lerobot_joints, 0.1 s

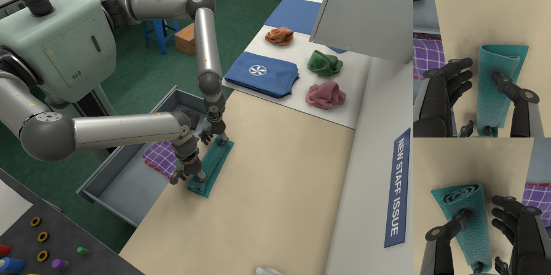R joints 98 13 -120 82 -62 12 -20, 569 -71 816, -1 3 -100, -100 0 1, 32, tips 0 -25 145, 23 25 146, 0 24 147, -23 24 146. L joints 99 19 -120 86 -62 11 -23, 564 115 816, -2 -2 -100, 100 0 -2, 32, tips 0 25 144, 23 -24 147, 0 -24 146, -23 -25 147. Torso joints 698. Base. Camera 832 -357 1592, -32 49 -81, 87 49 -4
{"right_j1.pos": 98.0, "right_j2.pos": 13.4, "right_j3.pos": -119.6, "right_j4.pos": 82.5, "right_j5.pos": -61.9, "right_j6.pos": 11.9, "right_j7.pos": -19.8, "right_grip.pos": 25, "right_thumb_x.pos": 0.0, "right_thumb_y.pos": -25.2, "right_thumb_z.pos": 144.5, "right_index_x.pos": 23.0, "right_index_y.pos": 24.6, "right_index_z.pos": 146.5, "right_middle_x.pos": 0.0, "right_middle_y.pos": 24.3, "right_middle_z.pos": 146.5, "right_ring_x.pos": -23.0, "right_ring_y.pos": 23.8, "right_ring_z.pos": 146.3, "left_j1.pos": 98.7, "left_j2.pos": 19.2, "left_j3.pos": -120.4, "left_j4.pos": 86.1, "left_j5.pos": -62.3, "left_j6.pos": 11.3, "left_j7.pos": -22.5, "left_grip.pos": 25, "left_thumb_x.pos": 0.0, "left_thumb_y.pos": 25.4, "left_thumb_z.pos": 144.2, "left_index_x.pos": 23.0, "left_index_y.pos": -24.3, "left_index_z.pos": 146.6, "left_middle_x.pos": 0.0, "left_middle_y.pos": -24.2, "left_middle_z.pos": 146.4, "left_ring_x.pos": -23.0, "left_ring_y.pos": -24.5, "left_ring_z.pos": 146.7, "t1.pos": 697.6, "forward.pos": 0.0, "left.pos": 0.0, "turn_left.pos": 0.0}

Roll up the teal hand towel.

{"right_j1.pos": 97.4, "right_j2.pos": 13.4, "right_j3.pos": -119.8, "right_j4.pos": 82.3, "right_j5.pos": -61.7, "right_j6.pos": 11.8, "right_j7.pos": -19.9, "right_grip.pos": 26, "right_thumb_x.pos": 0.0, "right_thumb_y.pos": -26.2, "right_thumb_z.pos": 144.8, "right_index_x.pos": 23.0, "right_index_y.pos": 24.3, "right_index_z.pos": 146.5, "right_middle_x.pos": 0.0, "right_middle_y.pos": 24.8, "right_middle_z.pos": 146.6, "right_ring_x.pos": -23.0, "right_ring_y.pos": 24.1, "right_ring_z.pos": 146.3, "left_j1.pos": 98.2, "left_j2.pos": 19.2, "left_j3.pos": -120.6, "left_j4.pos": 86.0, "left_j5.pos": -62.1, "left_j6.pos": 11.1, "left_j7.pos": -22.6, "left_grip.pos": 25, "left_thumb_x.pos": 0.0, "left_thumb_y.pos": 25.1, "left_thumb_z.pos": 144.2, "left_index_x.pos": 23.0, "left_index_y.pos": -24.6, "left_index_z.pos": 146.7, "left_middle_x.pos": 0.0, "left_middle_y.pos": -24.0, "left_middle_z.pos": 146.5, "left_ring_x.pos": -23.0, "left_ring_y.pos": -24.8, "left_ring_z.pos": 146.7, "t1.pos": 697.2, "forward.pos": -0.1, "left.pos": 0.0, "turn_left.pos": 0.0}
